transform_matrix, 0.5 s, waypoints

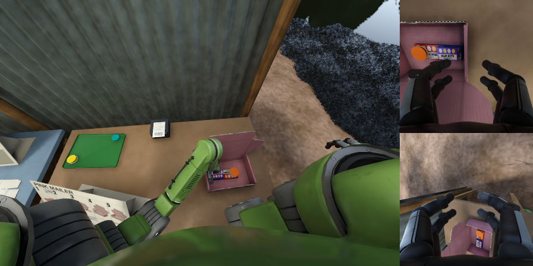R 247 -577 325, 47 -17 -87, -88 0 -47, 43, tips 18 -30 146, 18 30 147, -18 30 147, -18 -29 147. L 307 -73 154, 4 -1 -100, 3 100 -1, 57, tips 18 37 146, 18 -37 147, -18 -37 147, -18 37 146. Base. Camera 99 -11 853, 52 -7 -85, -14 -99 0
right matrix: -0.084 -0.880 0.467 0.247 -0.985 0.002 -0.173 -0.577 0.151 -0.474 -0.867 0.325; gripper: 0.043; thumb: 0.018 -0.030 0.146; index: 0.018 0.030 0.147; middle: -0.018 0.030 0.147; ring: -0.018 -0.029 0.147
left matrix: -0.999 0.027 0.038 0.307 0.027 1.000 -0.011 -0.073 -0.038 -0.010 -0.999 0.154; gripper: 0.057; thumb: 0.018 0.037 0.146; index: 0.018 -0.037 0.147; middle: -0.018 -0.037 0.147; ring: -0.018 0.037 0.146
base: 0.000 0.000 0.000

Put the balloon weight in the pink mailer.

right matrix: -0.084 -0.881 0.466 0.247 -0.985 0.002 -0.173 -0.577 0.152 -0.474 -0.867 0.325; gripper: 0.044; thumb: 0.019 -0.030 0.147; index: 0.018 0.030 0.146; ring: -0.018 -0.030 0.146
left matrix: -0.997 0.029 0.067 0.336 0.030 1.000 0.001 0.049 -0.067 0.003 -0.998 0.180
